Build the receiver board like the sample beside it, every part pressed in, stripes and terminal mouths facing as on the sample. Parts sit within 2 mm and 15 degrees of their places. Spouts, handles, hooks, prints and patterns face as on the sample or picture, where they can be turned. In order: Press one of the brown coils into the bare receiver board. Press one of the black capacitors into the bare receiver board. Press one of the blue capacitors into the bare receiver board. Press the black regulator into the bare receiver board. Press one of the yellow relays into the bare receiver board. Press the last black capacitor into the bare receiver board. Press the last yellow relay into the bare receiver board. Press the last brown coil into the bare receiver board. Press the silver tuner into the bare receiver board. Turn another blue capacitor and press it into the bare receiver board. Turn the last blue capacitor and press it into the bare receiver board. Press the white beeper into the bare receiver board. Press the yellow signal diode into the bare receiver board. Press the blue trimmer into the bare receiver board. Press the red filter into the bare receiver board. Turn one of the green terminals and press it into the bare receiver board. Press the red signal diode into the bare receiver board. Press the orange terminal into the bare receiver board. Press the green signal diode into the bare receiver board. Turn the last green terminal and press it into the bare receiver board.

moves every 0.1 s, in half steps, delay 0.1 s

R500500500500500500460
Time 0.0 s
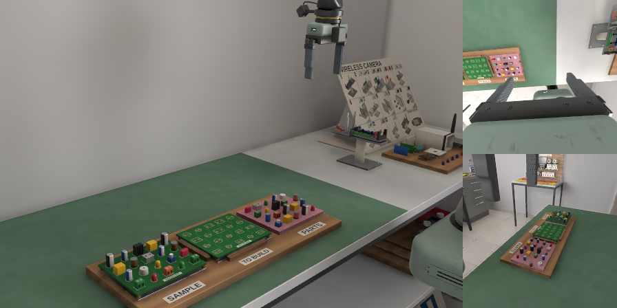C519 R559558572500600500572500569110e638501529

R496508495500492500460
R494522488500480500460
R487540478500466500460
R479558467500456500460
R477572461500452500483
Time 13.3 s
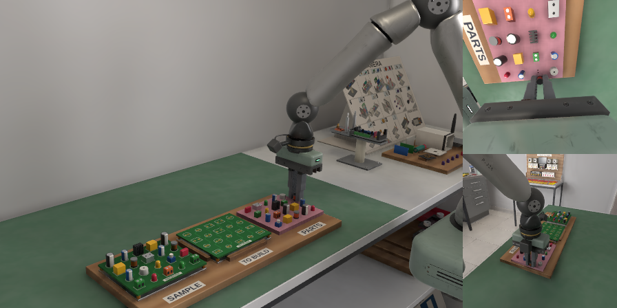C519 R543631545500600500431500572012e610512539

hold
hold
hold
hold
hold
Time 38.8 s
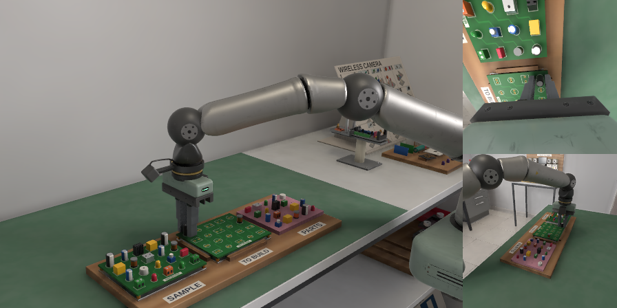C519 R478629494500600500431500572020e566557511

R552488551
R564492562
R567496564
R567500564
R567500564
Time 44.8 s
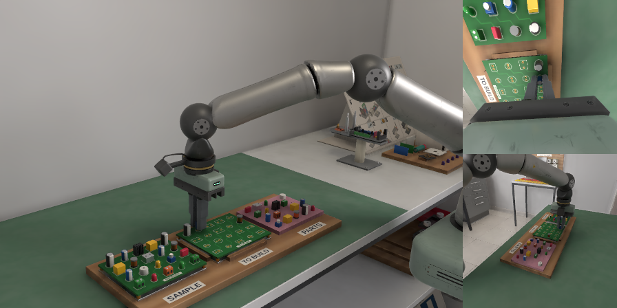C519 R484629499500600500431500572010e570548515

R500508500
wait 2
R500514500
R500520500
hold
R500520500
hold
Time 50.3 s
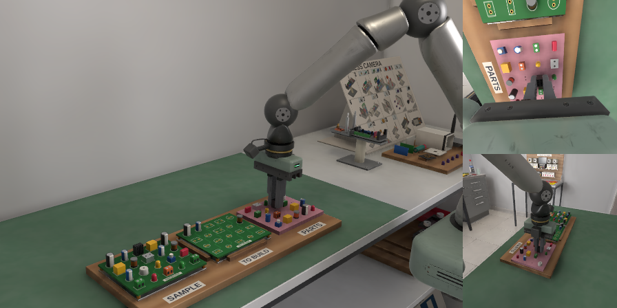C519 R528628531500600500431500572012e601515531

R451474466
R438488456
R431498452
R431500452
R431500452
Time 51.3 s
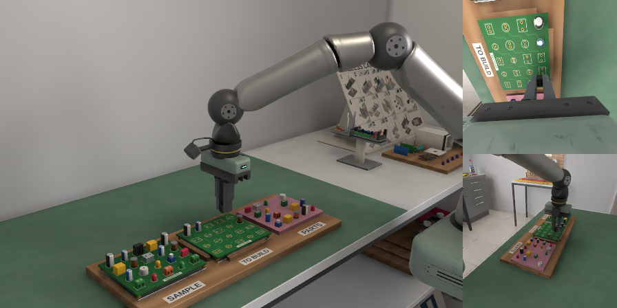C519 R494624508501600500431500572012e577537520

R477516483
R492514494
R498510499
R500506500
hold
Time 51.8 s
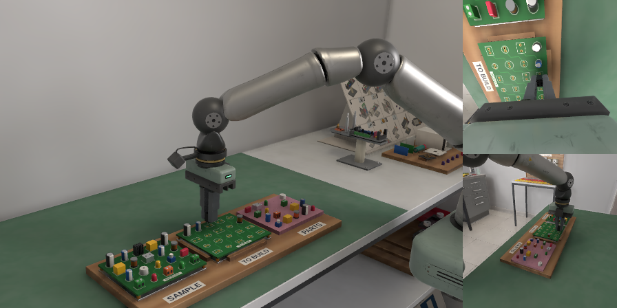C519 R489627505500600500431500572012e574541518

hold
hold
R500502500
R500506500
R500510500
R500510500
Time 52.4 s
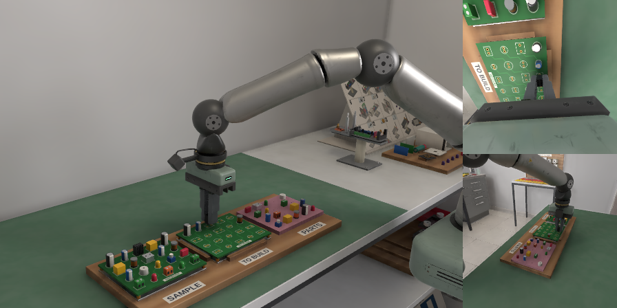C519 R489628505500600500431500572012e574541519

R500510500
R500510500
R500508500
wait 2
R500514500
R500520500
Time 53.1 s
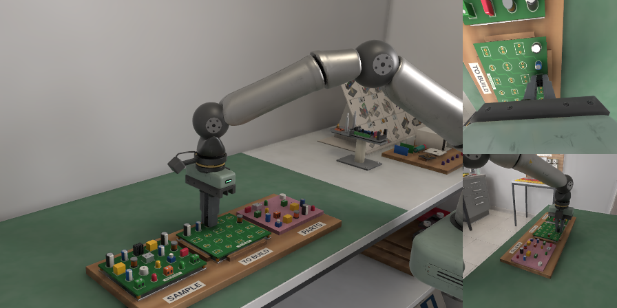C519 R489629505500600500431500572012e574541519

R500520500
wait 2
R500512500
R500504500500500500510
R500502500500500500508
R500500500
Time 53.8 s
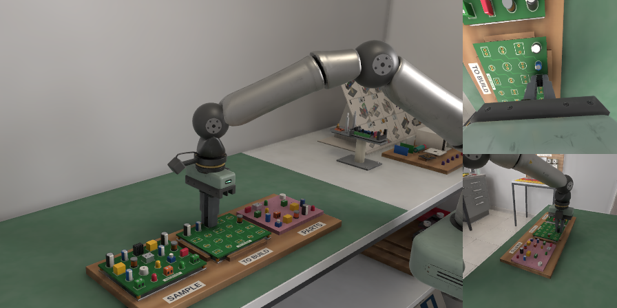C519 R489630505500600500431500572022e574541519

hold
hold
hold
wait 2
R500484500
R503468502
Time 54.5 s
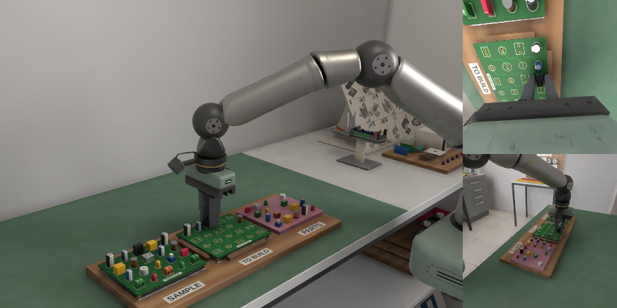C519 R489628505500600500431500572020e574541519

R523458512
R545460523
R565474536
R580492544
R587498547
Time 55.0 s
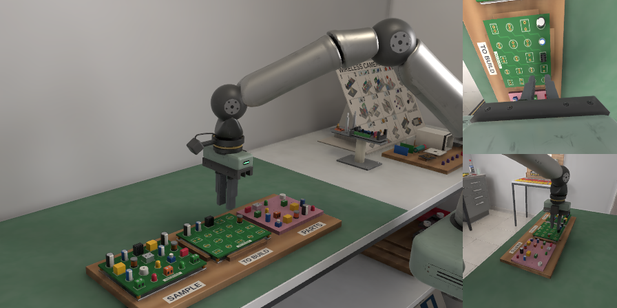C519 R503621512500600500431500572020e586527523

R589500548
R587500547
R587500547
R588502545
R584504545
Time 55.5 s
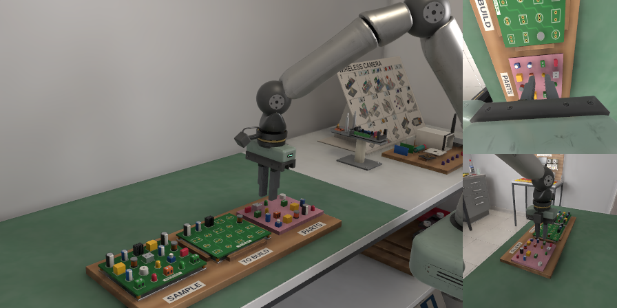C519 R528621525499600500431500572020e604513528

R570510537
R551516528
R530516517
R512512507
R502508501
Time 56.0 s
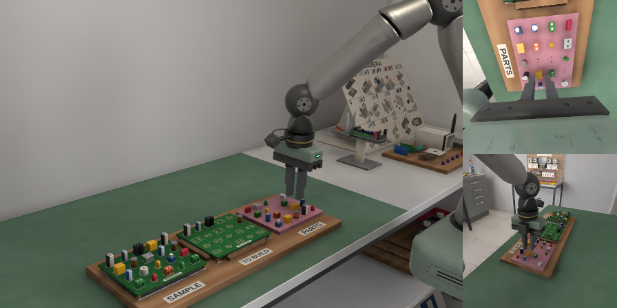C519 R540624531500600500431500572020e611509530

hold
hold
hold
R500518500e489504494
R501532498
R501532498
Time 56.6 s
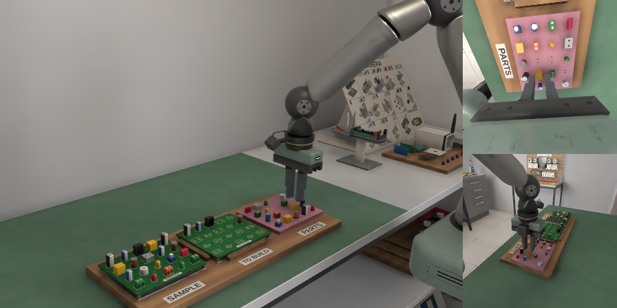C519 R540627531500600500431500572020e609510529

R500522500
hold
R500502500
R500500500500500500480
hold
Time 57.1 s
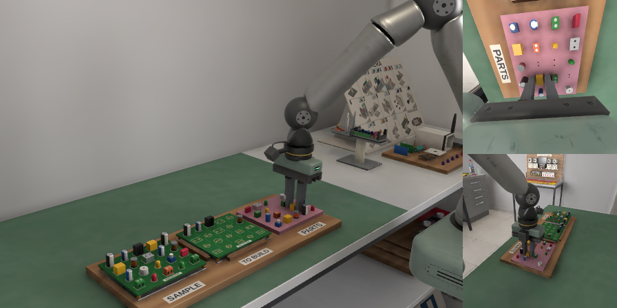C519 R540631531500600500431500572020e607511530

hold
hold
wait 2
R500490500
R498480499
R485468494
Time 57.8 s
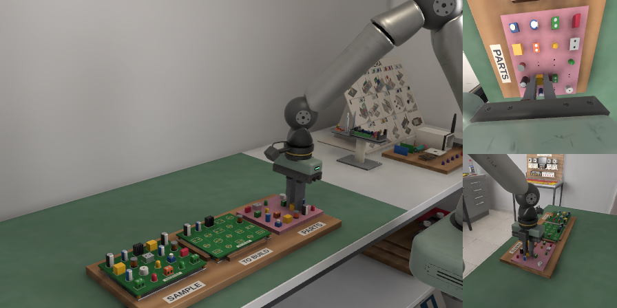C519 R540630531500600500431500572013e607511530

R466462485
R445470474
R429482465
R420494461
R418498459
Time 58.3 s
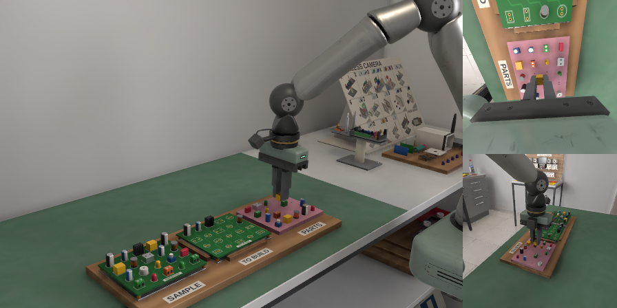C519 R526622525500600500431500572013e600515527

R419502462
R419502462
R419502462
R423506463
R437514468
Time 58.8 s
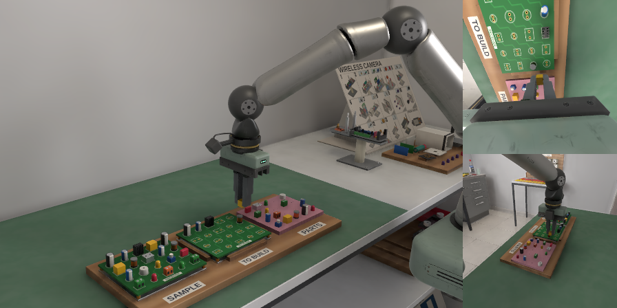C519 R504622514500600500431500572013e584529523

R454518478
R476518489
R492516497
R500510500
R502506501
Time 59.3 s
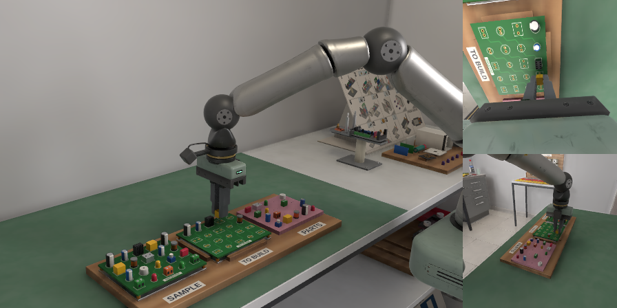C519 R495627510500600500431500572013e578535522

hold
hold
hold
R500502500
R500506500
R500510500
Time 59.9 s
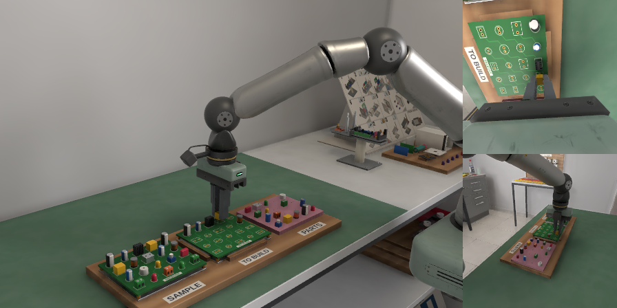C519 R495628510500600500431500572013e578535522

R500510500
R500510500
R500510500
R500510500
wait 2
R500516500
R500520500
R500522500
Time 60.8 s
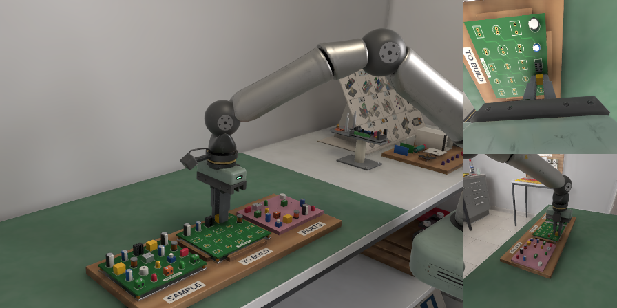C519 R495629510499600500431500572013e578536522

hold
hold
R500512500
R500506500498500499510
R500502500500500500507
R500498500
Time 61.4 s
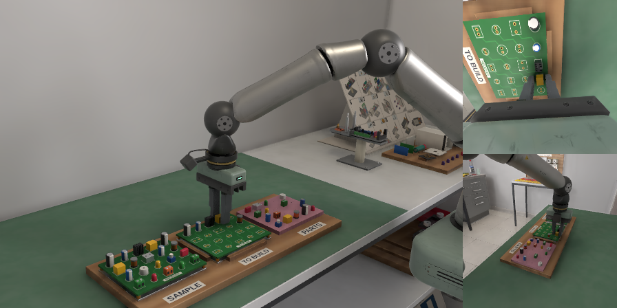C519 R495630510500600500431500572022e578536522

hold
hold
hold
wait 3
R500484500
R503468500
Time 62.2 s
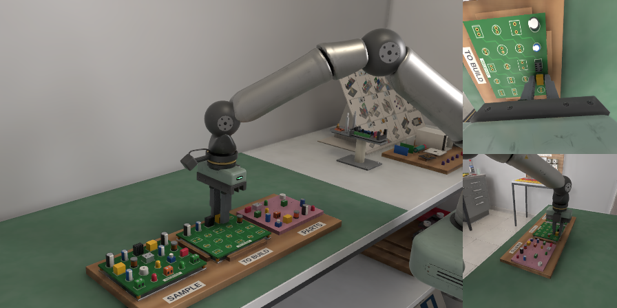C519 R495629510500600500431500572020e578535522

R521456505
R542454514
R566466522
R581488525
R587500527
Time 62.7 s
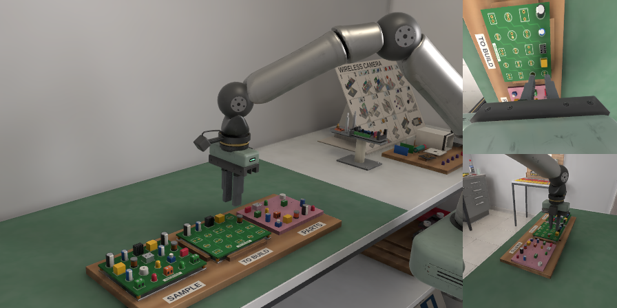C519 R504620513499600500431499572020e587526523

R587500527
R587500527500500497500
R588500525
R587502527
R585506526
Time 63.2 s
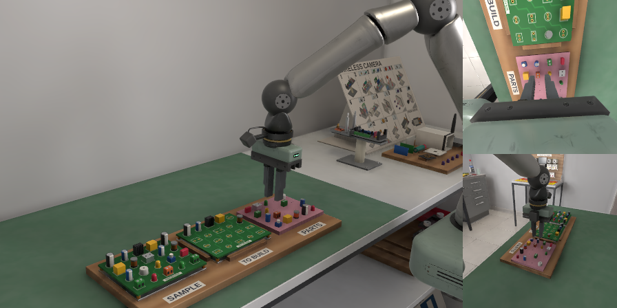C519 R530620521500600500431500572020e608511527

R572516523
R553522516
R528520509
R510514503
R502508501
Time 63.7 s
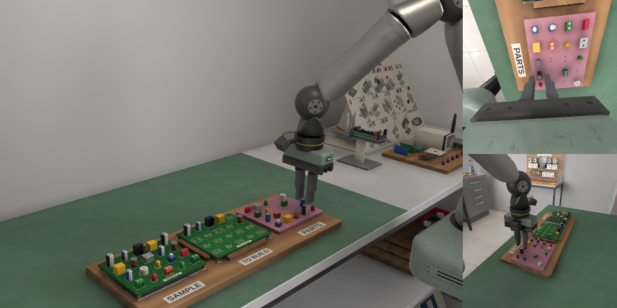C519 R545624525500600500431500572020e614507527

hold
hold
hold
R500518500
R500532500e481510496
R500532500
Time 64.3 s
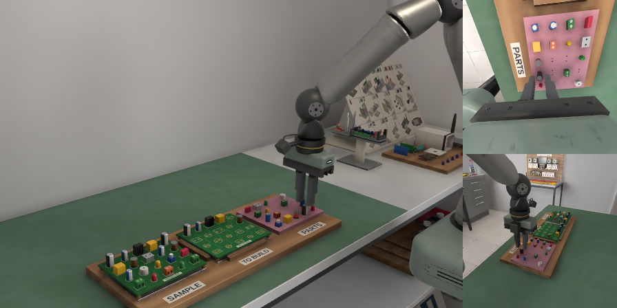C519 R545627525501600500431500572020e612509527

R501520498
R500510500
hold
hold
R500500500500500500480
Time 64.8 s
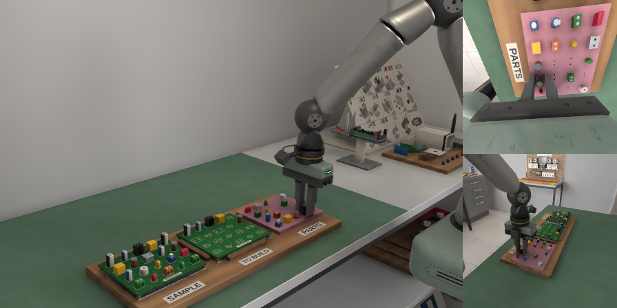C519 R545631525501600500431500572020e610510527

hold
hold
hold
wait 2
R500490500
R497480500
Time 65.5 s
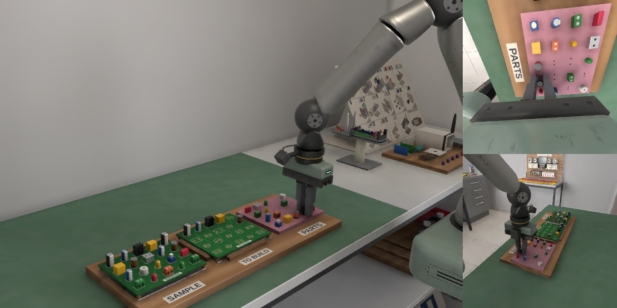C519 R545630525501600500431500572013e611509527

R482468497
R463462493
R435470484
R408482479
R393494476499500502500
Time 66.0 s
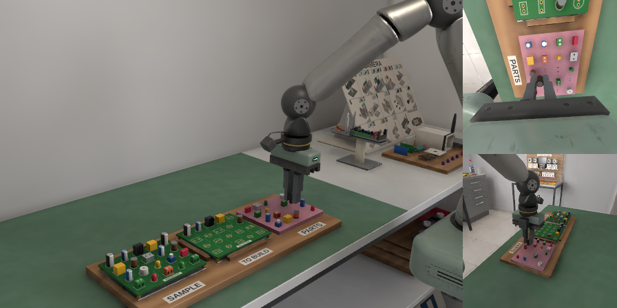C519 R531622522501600500431501572013e605512527

R393498476
R393502476
R399506478
R421514482
R447520488
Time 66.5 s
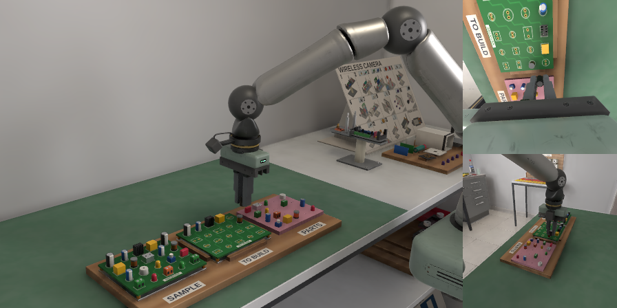C519 R504623516501600500431501572013e586527525

R474520495
R491516498
R500508500
R500506500
hold
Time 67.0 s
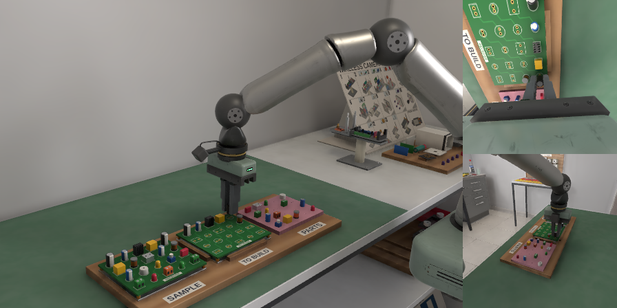C519 R501627516500600499431500572013e582530525

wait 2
R503502500
R503504500
R502508501
R500510500
R500512500
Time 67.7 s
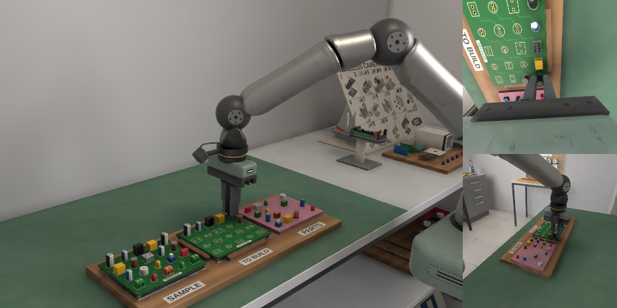C519 R501628516500600499431500572013e582531525

R500512500
R500512500
R500516500
hold
hold
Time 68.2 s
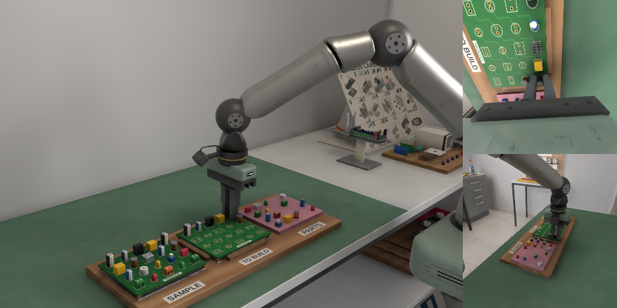C519 R501629516500600500431500572013e582531525

R503508500
R503504500500498500510
R503502500500498500507
R500500500
hold
R500498500
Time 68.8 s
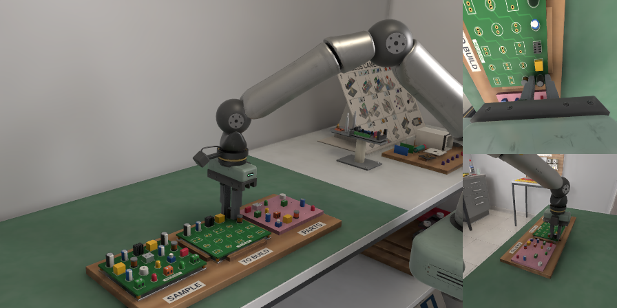C519 R501629516500600500430500572020e582531525

hold
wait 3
R500484500
R500466500
R503450500
R512446501
